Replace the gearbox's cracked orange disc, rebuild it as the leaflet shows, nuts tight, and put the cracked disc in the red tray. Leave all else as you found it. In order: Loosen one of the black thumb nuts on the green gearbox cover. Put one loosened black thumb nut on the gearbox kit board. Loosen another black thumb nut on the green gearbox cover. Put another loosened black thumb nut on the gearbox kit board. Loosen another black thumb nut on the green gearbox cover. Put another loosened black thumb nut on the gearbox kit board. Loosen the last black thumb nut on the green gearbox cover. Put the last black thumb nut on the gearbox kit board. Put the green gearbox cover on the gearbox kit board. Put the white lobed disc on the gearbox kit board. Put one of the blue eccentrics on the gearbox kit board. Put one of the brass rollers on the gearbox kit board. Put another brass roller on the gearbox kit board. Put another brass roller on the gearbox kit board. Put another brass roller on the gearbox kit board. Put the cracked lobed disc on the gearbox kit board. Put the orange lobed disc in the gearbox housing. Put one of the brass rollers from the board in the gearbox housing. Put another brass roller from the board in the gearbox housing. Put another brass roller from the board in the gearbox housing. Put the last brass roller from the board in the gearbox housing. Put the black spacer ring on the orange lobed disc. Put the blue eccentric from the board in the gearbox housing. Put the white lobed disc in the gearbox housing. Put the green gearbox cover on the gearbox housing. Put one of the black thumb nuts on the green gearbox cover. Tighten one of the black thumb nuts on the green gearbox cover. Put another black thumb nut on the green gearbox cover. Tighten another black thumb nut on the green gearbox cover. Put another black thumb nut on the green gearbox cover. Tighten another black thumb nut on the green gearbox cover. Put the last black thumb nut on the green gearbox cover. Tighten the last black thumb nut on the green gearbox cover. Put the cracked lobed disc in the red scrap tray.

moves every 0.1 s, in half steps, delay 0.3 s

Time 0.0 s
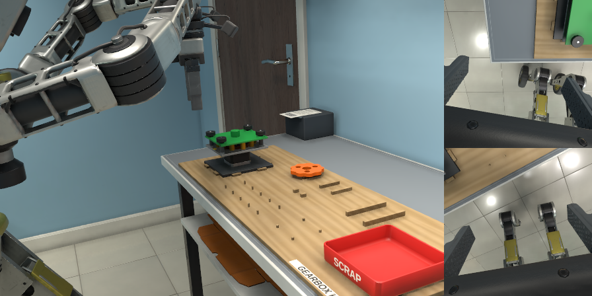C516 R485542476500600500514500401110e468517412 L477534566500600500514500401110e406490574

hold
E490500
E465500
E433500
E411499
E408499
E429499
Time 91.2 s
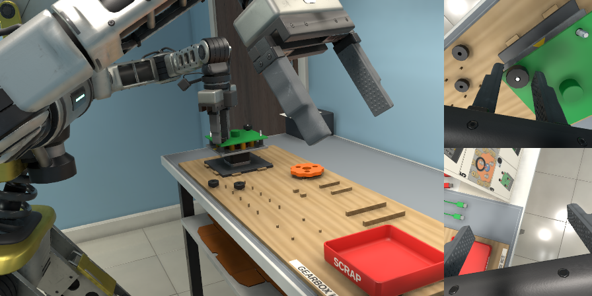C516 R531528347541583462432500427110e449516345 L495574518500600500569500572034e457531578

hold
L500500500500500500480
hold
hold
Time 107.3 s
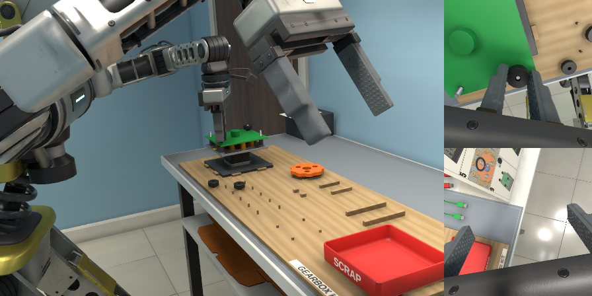C516 R531528347541583462432500426110e449516346 L495573518500600500505500400025e456526578

L500500500500380500500
L500500500500380500500
L500500500500378500500
L500500500500378500500
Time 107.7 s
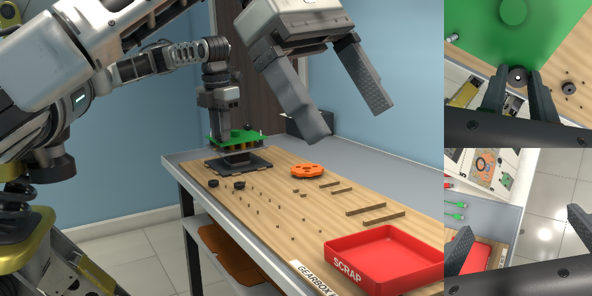C516 R531527347541583462432500426110e449516346 L495573518500600500580500440025e456524578

L500500500500406500500e498490500
L500500500500454500500
hold
L500500500500498500500
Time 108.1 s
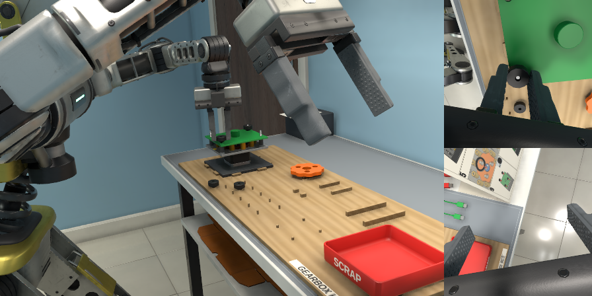C516 R531528347541583462432500427110e449516346 L495573518500600500598500522025e456523578

hold
hold
L500500500500506500515
L500500500500518500510
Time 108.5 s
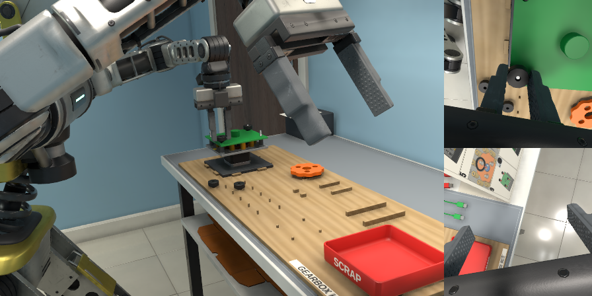C516 R531528347541583462432500427110e449516345 L495573518500600500597500524025e456523578

L500500500500556500500
L500500500500596500500
L500500500500614500500
L500500500500618500500e500502500
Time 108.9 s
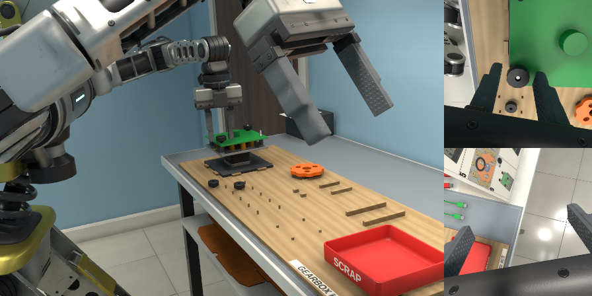C516 R531528347541583462432500427110e449516345 L495573518500600500600500505035e456523578

L500500500500620500500
L500500500500620500500
L500500502500620500500
L500500502500620500500e500504500
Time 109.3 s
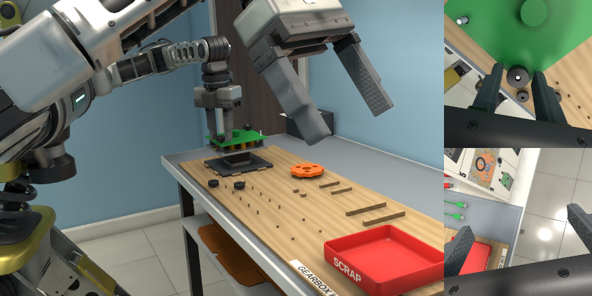C516 R531528347541583462432500427110e449516346 L495573518500600500569500427035e456525578

L500500500500620500500
L500500498500618500500
L500500500500618500500
L500500500500620500500e502502498
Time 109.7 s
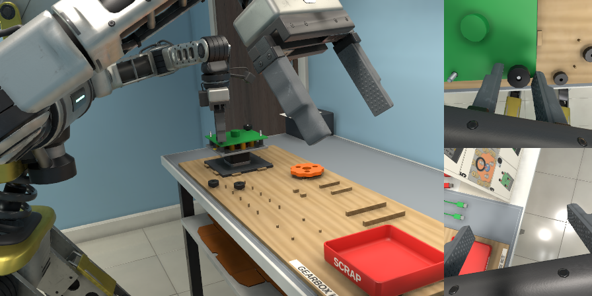C516 R531528347541583462432500427110e449516346 L495573518500600500477500403035e456526579

L500502500500620500500
L500500500500620500500
L500500500500620500500
L500500500500620500500e502502498
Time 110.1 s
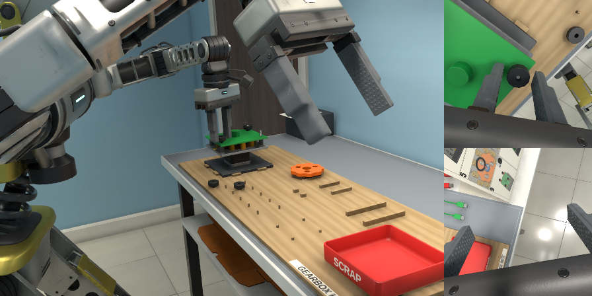C516 R531527347541583462432500426110e449516346 L495573518500600500410500456035e456528578

L500500500500618500500
L500500500500618500500
L500500500500620500500e500500500
L500500500500620500500
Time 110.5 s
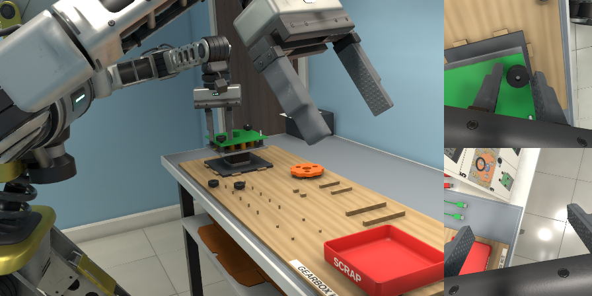C516 R531528347541583462432500427110e449516346 L495573518500600500409500540035e457529578

L500500500500620500500
L500500500498620500500
L502500500498618500500
L500500500500618500500e502500498
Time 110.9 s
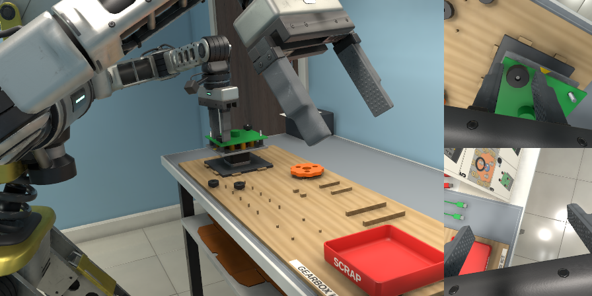C516 R531528347541583462432500427110e449516346 L495573518499600500463500593035e457530578

L500500500500620498500
L500500500500612498500
L500502500500570500500
L500500500500526500500
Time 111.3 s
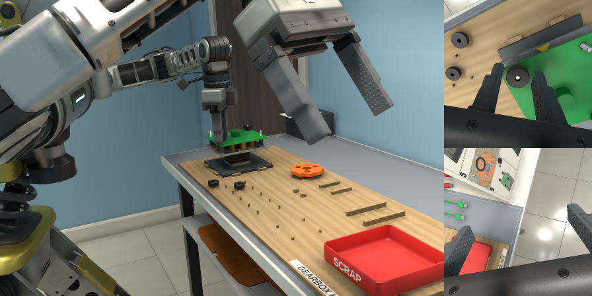C516 R531527347541583462432500426110e449516345 L495573518500600500548500588035e457531578

hold
L500500500500500500500
L500500500500500500480
hold
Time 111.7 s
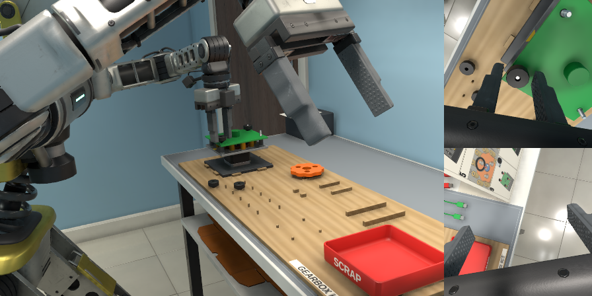C516 R531528347541583462432500427110e449516345 L495573518500600500573500569035e457531578

hold
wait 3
L500500500500492500500
L500500500500454500500
L500500500500414500500e498494502
